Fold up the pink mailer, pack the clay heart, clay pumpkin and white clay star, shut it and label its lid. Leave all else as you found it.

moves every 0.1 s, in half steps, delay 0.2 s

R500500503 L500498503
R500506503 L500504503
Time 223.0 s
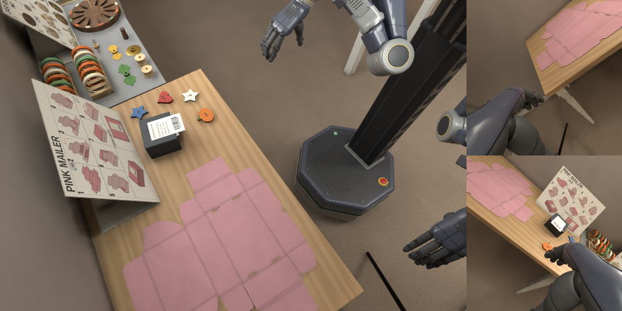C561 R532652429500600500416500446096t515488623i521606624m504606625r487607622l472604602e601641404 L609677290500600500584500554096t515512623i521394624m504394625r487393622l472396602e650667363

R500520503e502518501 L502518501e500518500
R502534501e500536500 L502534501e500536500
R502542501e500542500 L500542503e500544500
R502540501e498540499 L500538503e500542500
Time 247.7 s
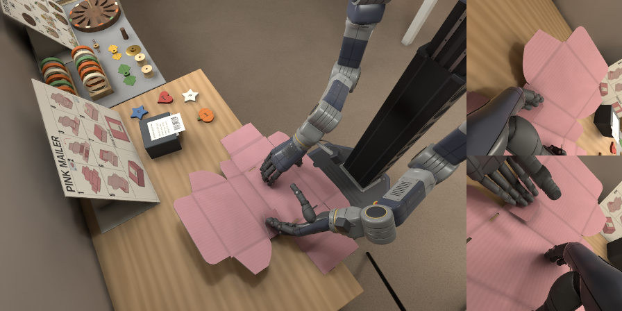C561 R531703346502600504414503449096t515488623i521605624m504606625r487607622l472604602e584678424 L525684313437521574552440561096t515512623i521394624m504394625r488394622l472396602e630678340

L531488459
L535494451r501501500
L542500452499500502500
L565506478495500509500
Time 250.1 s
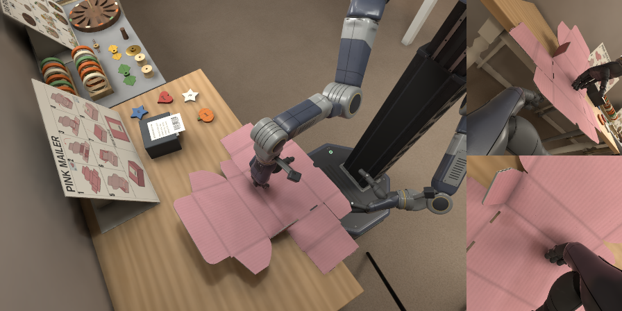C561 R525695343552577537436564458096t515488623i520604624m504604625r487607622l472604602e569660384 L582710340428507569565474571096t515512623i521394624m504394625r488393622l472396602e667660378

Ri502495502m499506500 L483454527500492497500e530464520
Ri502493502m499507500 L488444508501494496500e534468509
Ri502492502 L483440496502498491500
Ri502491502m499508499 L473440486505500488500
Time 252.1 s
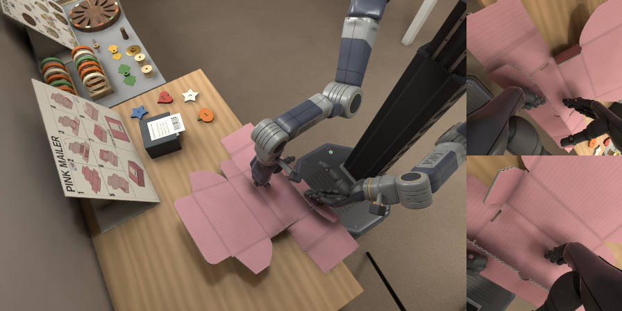C561 R525695343552576539436565458096t515488623i521605624m503606625r488607621l472604602e569660383 L549684330425513565517409538096t515512623i522401626m504397626r488393622l472396602e652675356

L479524491505500494500i503480492m500490498
Rm501511500 Li504476491m501486498
Ri501507497 L487522497500502503500i504474490m502484498
Rm502511500 L498512506490504512500i505472489m502483497
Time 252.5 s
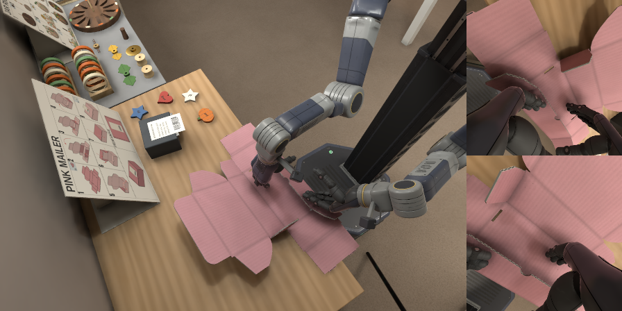C561 R526694343551576539436564458096t515488623i520608623m503607625r488607621l472604602e569660384 L547685328425515565508405531093t515512623i520406627m503403627r488393622l472396602e645677349

Ri501506497 L510504516478506521500i505471487m503482496
Ri501506497 L518502520473506524500i504473487m503484495
Ri500506497m501513498 L523502516473506524500
Ri499505498m500514498 L530502514473506524500
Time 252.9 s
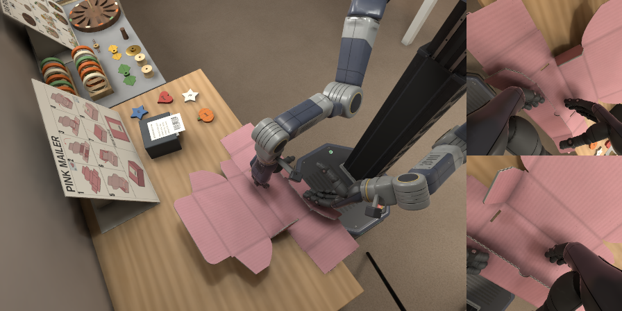C561 R525695343552576539436564458096t515488623i522607623m505605626r488607621l472604602e569660384 L549684331426514566518410541096t515512623i523393623m504391625r488393622l472396602e649676353

Ri499503499m500515498 L534504515471506523500i500491495m500500501
Ri499501500 L533508514471508523500i499498500m499508503
Ri499498501m500516497 L530512514471508523500i498505503m498510503
Ri499496502m500517497 L530518514471508523500i498511506
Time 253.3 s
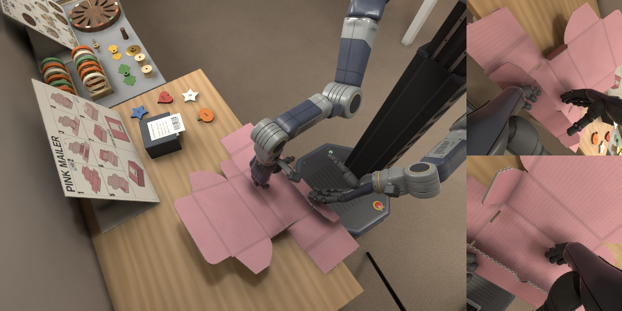C561 R525695343552576539436565458096t515488623i521606623m504604626r488607621l472604602e569660384 L555683335426515566536426557096t515513623i524380616m506384623r488393622l472396602e662670365

Ri499494502 L528520513471508523500i498510504
Ri499492502m501518496 L526520509472508521500i498509503
Ri499491503 L527520504472508521500i499507502m500501500
Ri500499501m501519496 L526520500471508523500i499506502
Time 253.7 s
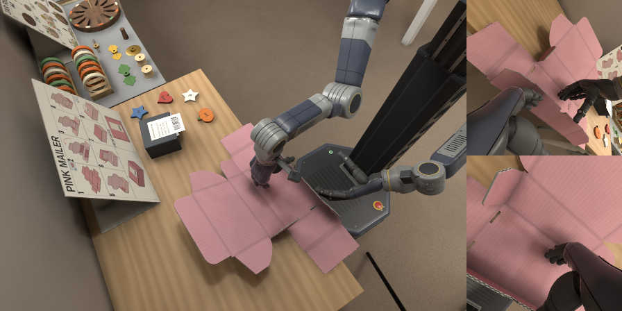C561 R525695343552576538436565458096t515488623i521604624m504604626r488607621l472604602e569660383 L562686338428517567551448568096t515512623i522392623m504393625r488393622l472396602e672661371

Ri501506499m500520497 L527520496473508524500i499505502
Ri501507498m500521497r499500500 L529520490474510522500i500500501
Ri501507498 L531518481474514522500i501497500
Ri501507498 L534518468475516524500i501495499m500499500
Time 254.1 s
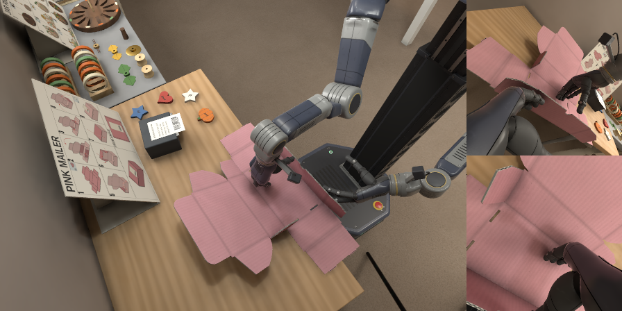C561 R525695343552576539436565459096t515488623i520600626m505604624r488607621l472604602e569660383 L569690338429518568563473573096t515512623i520399625m504395625r488393622l472396602e677657373

Ri501507497 L538520456475518524500
Ri501508497m499520497 L544522446477520522500
L544520443478518521500m501498499
Ri501509497 L526510465487510513500
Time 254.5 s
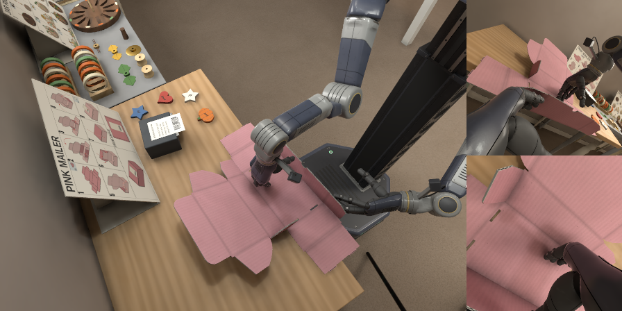C561 R525695343552576539436565459096t515488623i521602625m505605624r487607621l472604602e569660383 L577694330434520573574499567096t515512623i521395625m504394626r488393622l472396602e673661371

hold
Ri501510496 Lm500499500
Rm499519497 L496502502
Ri501509496
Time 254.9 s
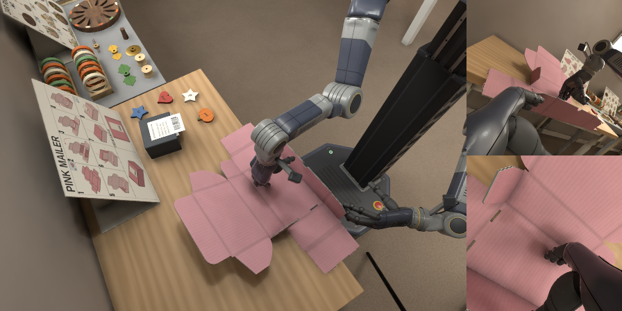C561 R525695343552576539436565459096t515488623i521603625m504605625r487607621l472604602e569660383 L583696324437521575578510562096t515512623i521395625m505393625r488393622l472396602e668666366

Ri501510496
Ri502509497 L496498502499502502500
Ri502510496m500518497 L491492505496502505500m499500500
L483490499495502506500
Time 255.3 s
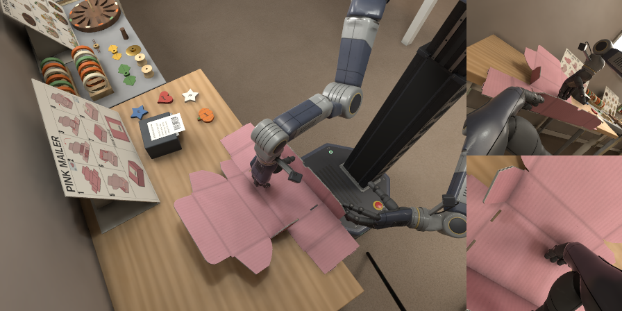C561 R525695343552576539436565459096t515488623i521604624m504605625r487607621l472604602e569660383 L583696324437521575578510562096t515512623i521395625m505393625r488393622l472396602e668666366

L470496480493502505500
Rm499517498 L459500469496504505500
L449500474499506502500
Ri501510495 L446498487500508500500
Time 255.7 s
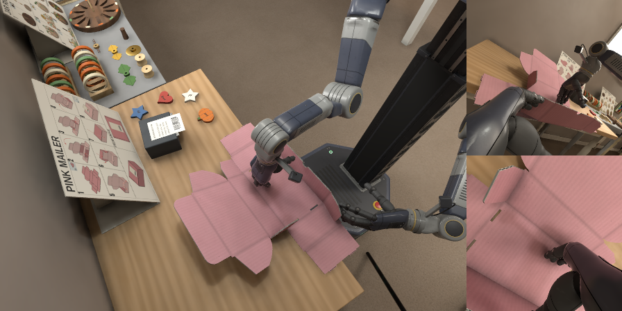C561 R525695343552576539436565459096t515488623i521605625m504606625r487607621l472604602e569660384 L578694322438521575578516560096t515512623i521395625m504394625r488393622l472396602e665668364

L446498503500508500500
Ri502511495 L450498516498506499500m501498500
L457496530498506499500
Ri502512495 L469496541500506500500m501498500
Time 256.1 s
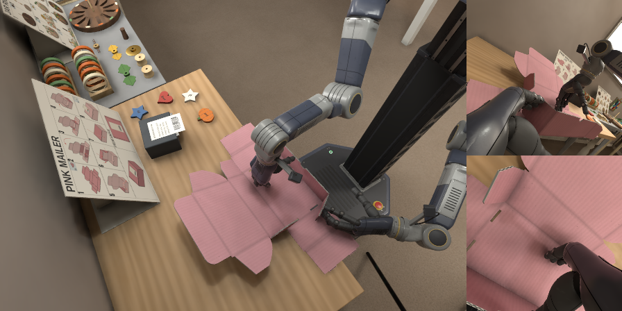C561 R525695343552576539436565459096t515488623i521604625m504605625r487607621l472604602e569660384 L567694320442520579582517555096t515512623i521396625m503395625r488393622l472396602e658673357

L484496549500506500500
L499498551500506500500m499500500
R511534515i502512494 L509502552500506500500i500498499m500501500
L511504543m500501500
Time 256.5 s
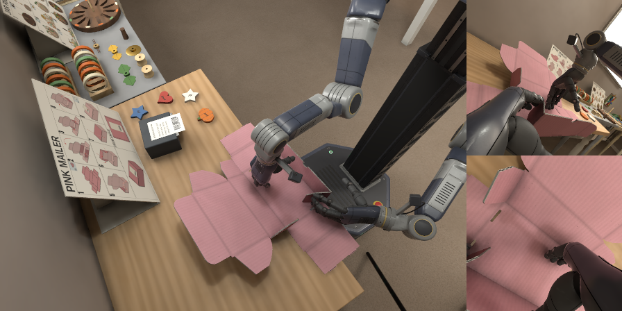C561 R525694343552576539436565459096t515488623i521605624m504606625r487607621l472604602e569660383 L563693329446521582584517551096t515512623i521395624m504393625r488393622l472396602e660673357

L508502522500502500500
L501502506
hold
Li500497499
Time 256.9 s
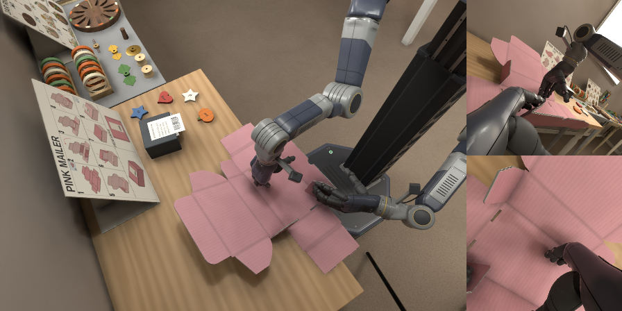C561 R525694343552576539436565459096t515488623i521606624m504606625r487607621l472604602e569660384 L565693337448520583585517550096t515512623i521396625m504393625r488393622l472396602e665670359

Ri501511495
Li500498499
L495500496t500489502i500505501r500504500l500503502
Rm500517497 L487500479t500482502i500513501r500512500l501509505
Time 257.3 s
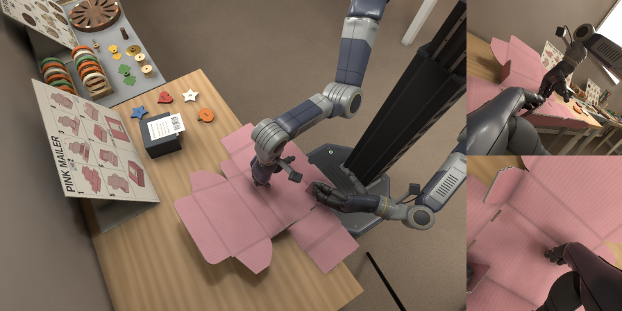C561 R525694343552576539436565459096t515488623i521606624m504606625r487607621l472604602e569660384 L565693337448520583585517549096t515512623i521395624m504393625r488393622l472396602e665670359

L480500461t500483501i500503500
L487498450t500488500i500494498r500511500l500509504
L499498448t500488500r500511500l500509503
L514496442t500495500i500503500m500502500r500499500l500499499
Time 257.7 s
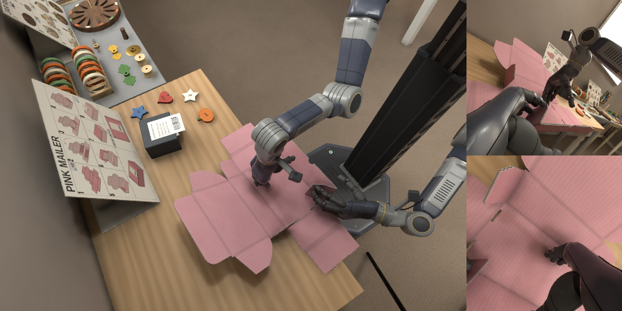C561 R526694343552576539436565459096t515488623i521606624m504606625r487607621l472604602e569660384 L563693332448520583585518549082t515497625i521405626m504394625r488403622l473403606e661672357

L525494438497500500500t500486499i500514501m500506500r500496500l500496499
Ri501510495 L528494438492502504500t501478496i500519501m500510500
L530494442484502507500t500496500i500503500m500506500r500509500l500511502
Rm500516498 L531494443477500509500i500505499m500511500r500511500l500518503
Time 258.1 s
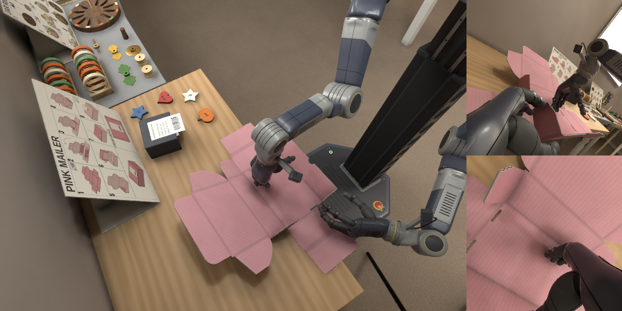C561 R526694343552576539436565459096t515488623i521606624m504606625r487607621l472604602e569660384 L567692317448521583585519549065t515482624i521408626m504398625r488406622l472405607e653675354

L529494446474500513500i500508499m500512500r500511500
L522492464473502514500m500512500r500510500l500505500
L515492481469502513500i500505500m500512500r500505500l500501500
L510492490467502515500i500505500m500511500r500505500
